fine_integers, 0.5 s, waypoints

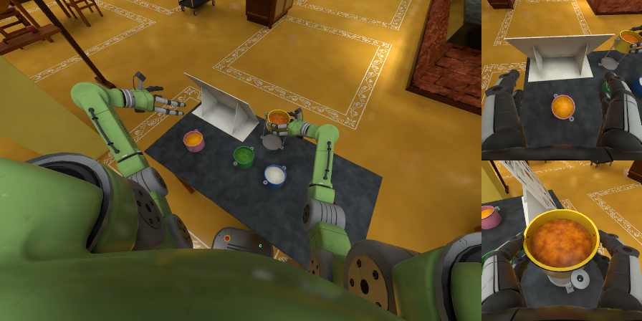R 678 -72 989, 59 63 -50, 73 -68 0, 102, tips 18 -60 148, 18 58 147, -18 56 147, -18 -57 147. L 571 407 1135, 71 -41 -57, -50 -86 0, 126, tips 18 74 147, 18 -74 147, -18 -74 147, -18 74 147. Base. Camera 99 14 1602, 47 9 -88, 19 -98 0
67833,-7217,98938,-22225,-9660,-12845,10199,1834,-5964,14785,1842,5835,14749,-1842,5553,14712,-1842,-5688,14710,57139,40688,113503,25019,-6727,12992,12610,1842,7397,14659,1842,-7404,14656,-1842,-7402,14657,-1842,7403,14657,0,0,0

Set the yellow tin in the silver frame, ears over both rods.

67760,-7246,89529,-22224,-9639,-12861,8711,1843,-2104,14569,1842,-207,13596,-1842,-54,13614,-1842,168,13567,57098,40691,113519,25019,-6732,12998,12610,1842,7402,14656,1842,-7410,14652,-1842,-7410,14652,-1842,7410,14652,0,13,2
